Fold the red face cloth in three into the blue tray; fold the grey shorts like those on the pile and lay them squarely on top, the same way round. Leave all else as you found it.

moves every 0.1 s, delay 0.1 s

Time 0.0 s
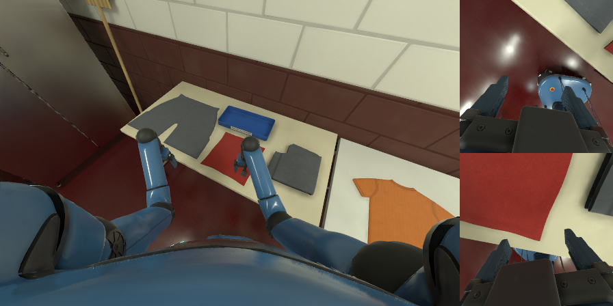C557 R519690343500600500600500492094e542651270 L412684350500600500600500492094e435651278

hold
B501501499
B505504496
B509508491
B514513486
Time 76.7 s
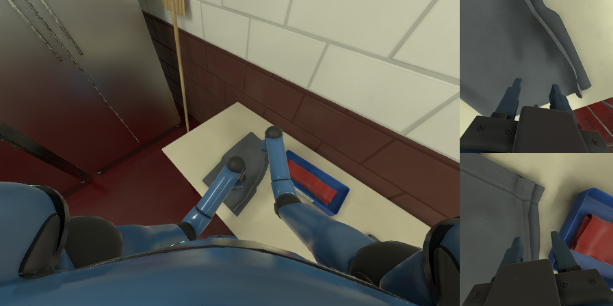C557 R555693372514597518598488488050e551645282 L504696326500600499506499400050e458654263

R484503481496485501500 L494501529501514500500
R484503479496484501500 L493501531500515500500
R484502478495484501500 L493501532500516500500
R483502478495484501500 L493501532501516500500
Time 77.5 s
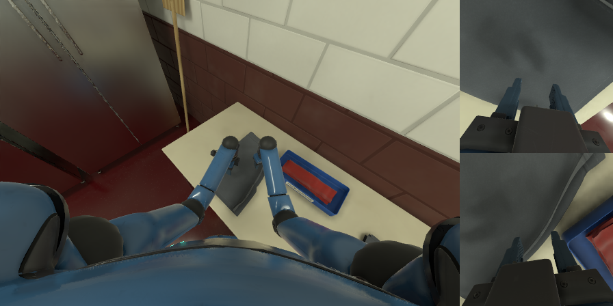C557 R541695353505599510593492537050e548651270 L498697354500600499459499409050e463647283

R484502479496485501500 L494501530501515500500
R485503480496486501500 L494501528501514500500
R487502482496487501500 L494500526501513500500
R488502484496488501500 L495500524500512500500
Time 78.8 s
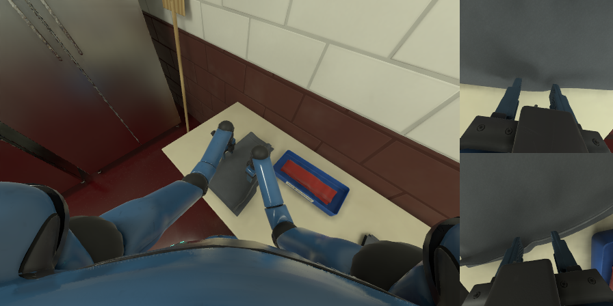C557 R530697338500600500572500569050e547654262 L493698376500600500428500431050e466636301

R500516501 L500515499500499500500
R500518501500499500500 L500517499
R499517501 L500515500500499500500
R499514501 L500512500
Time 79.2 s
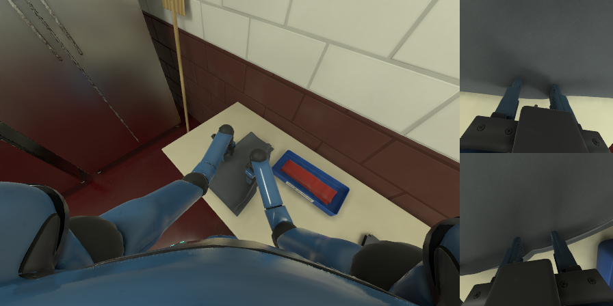C557 R529705339500600500571500570050e547654261 L493705375500600500429500430050e466635301

R500509501 L499509500
R500506500 L499506499
R500505500 L500505500
R500505500 L500505500
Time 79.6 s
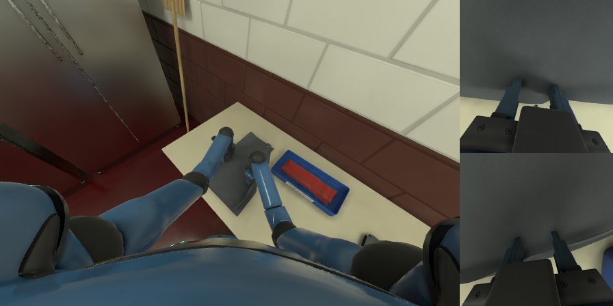C557 R529709339500600500571500570050e547654261 L493709375500600500429500430051e466635302

hold
hold
R500503500499500500495 L500503500500500500494
hold
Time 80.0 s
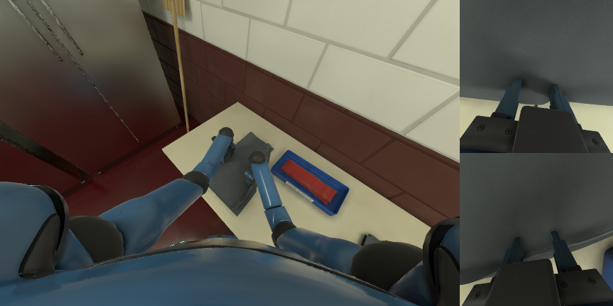C557 R529709340500600500571500570050e547654262 L493709376500600500429500430050e466635302

hold
hold
hold
hold
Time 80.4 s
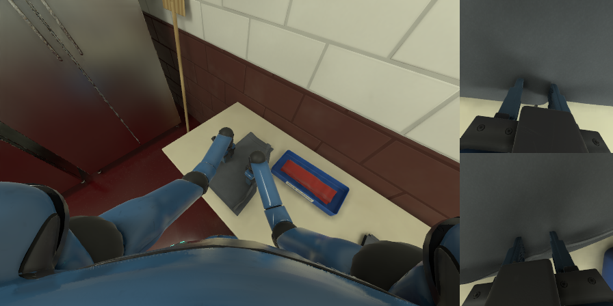C557 R529709340500600500571500570045e547654262 L493709376500600501429501430045e466635302

R500503500500500500494 L500503500499500500495
hold
hold
hold
R500503500500500500495 L500503499500500500494
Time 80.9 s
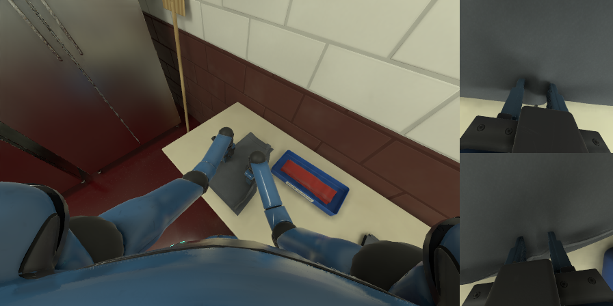C557 R529709340500600500571500570039e547654262 L493709376500600500429500430040e466634303

hold
hold
hold
R500503500499500500494 L500503500500500500495
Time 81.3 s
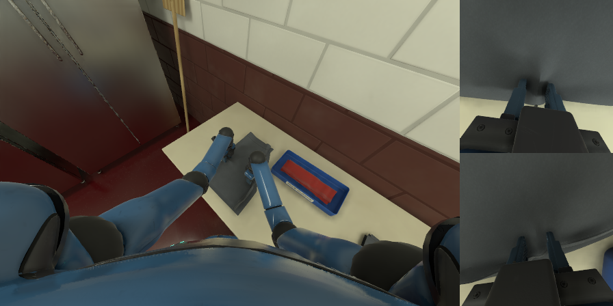C557 R529709340500600501571500570035e547654262 L493709376500600500429500430035e466635302

hold
R501503500
hold
R500503500500500500495 L500503500499500500494
hold
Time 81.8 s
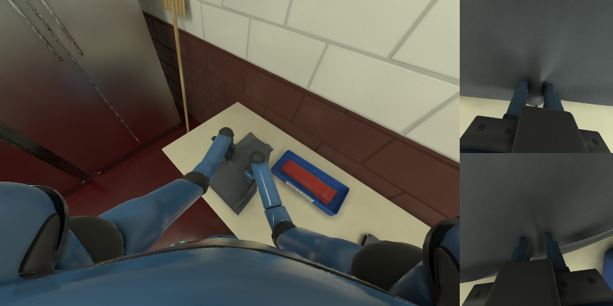C557 R529709340500600500571500570025e547654262 L494709376500600500429501429025e466634303

hold
hold
R501503500500500500494 L500504500500500500495
hold
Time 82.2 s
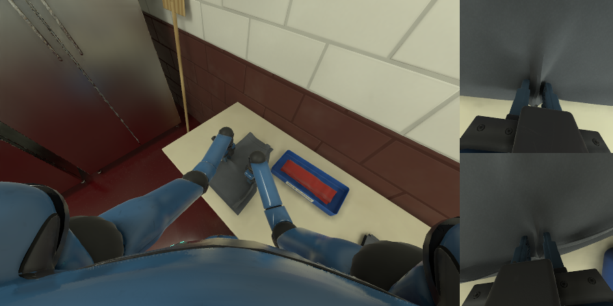C557 R529709340500600501571500570020e547654262 L494709376500600500429500429021e466634303

L499504499
hold
R500503499499500500493 L500504499500500501493
hold
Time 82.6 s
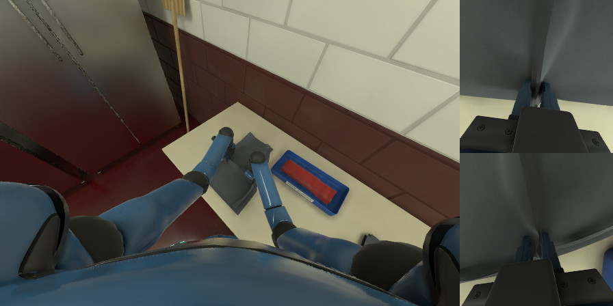C557 R529709340500600501571500570020e547654262 L494709376501600500429501429021e466634303

hold
L499504499
R501503500500500500493 L499504499499500500492
R501503500500500500493 L499504499499500500492
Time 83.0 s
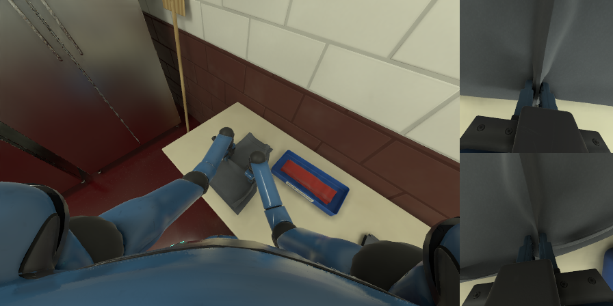C557 R529709340500600500571500570013e547654262 L494709376500600501429500429016e466635302

R500503500499500500495 L499505500500500500494
L499505500500500500494
L499505499500500500494
hold
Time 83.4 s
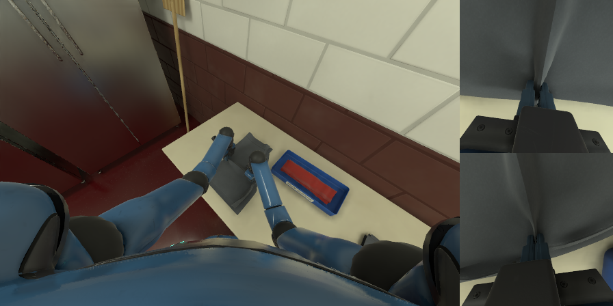C557 R529709340500600500571500570002e547654262 L493708376500600500429500429011e466635303

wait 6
R500502500500500500514
R500502500500500500526
hold
hold
hold
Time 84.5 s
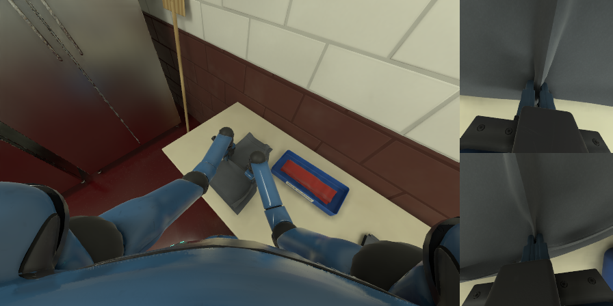C557 R529709340500600501571500570007e547654262 L493708376500600501429500429011e466635302

hold
hold
R501502500499500500512
hold
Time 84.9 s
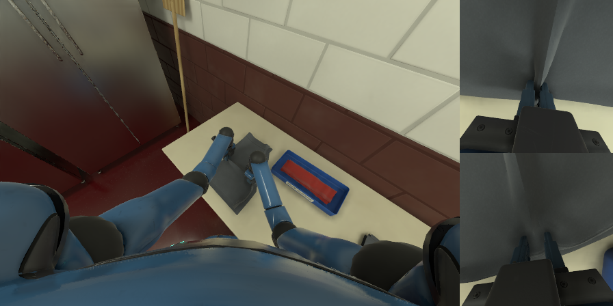C557 R529709340500600501571500570034e547654262 L494708376500600501429500429011e466635302

R500502500
hold
R500502500500500499512
hold
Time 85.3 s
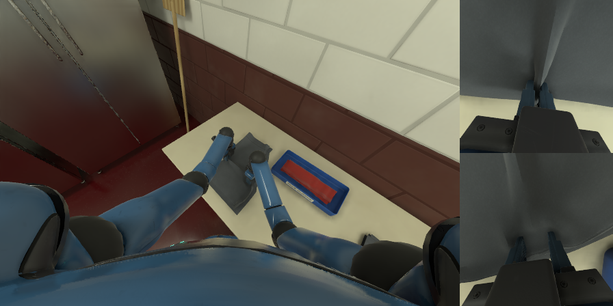C557 R529709340500600500571500570051e547654262 L493708376500600501429500429011e466635302

hold
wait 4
R500499500501500502500
R500497500503500503500
R501498499504500504500
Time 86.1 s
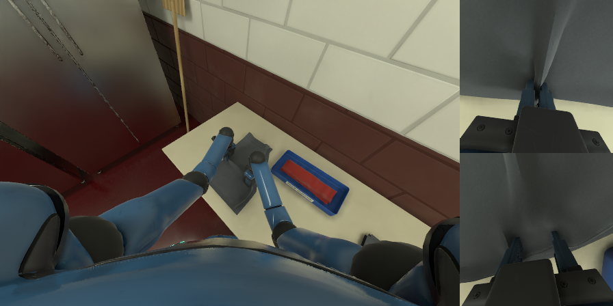C557 R529708339498600502571500570051e548654260 L494708376500600500429500429011e466635302

R503499498505500506500
R504499497507500507500
R505499495507500506500
R506499494505500505500
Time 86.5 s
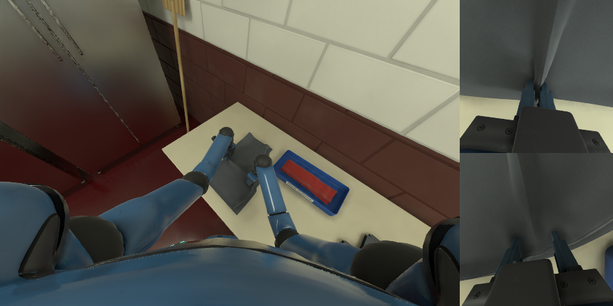C557 R530708338490599511571500570051e550656252 L493708376500600500429500429011e466635302

R506500495504500503500
R506501495
R505501495
R503500497
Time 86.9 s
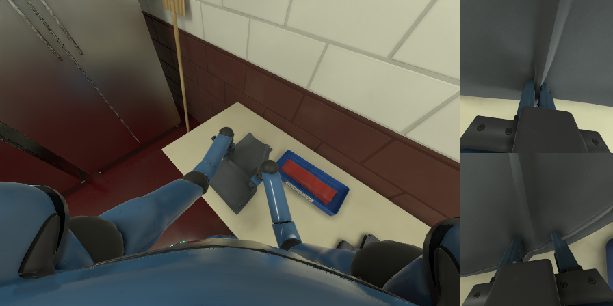C557 R533707336486598516571499570051e551657248 L493708376500600500429500429011e466635302

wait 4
R500501501
hold
R500501502
hold
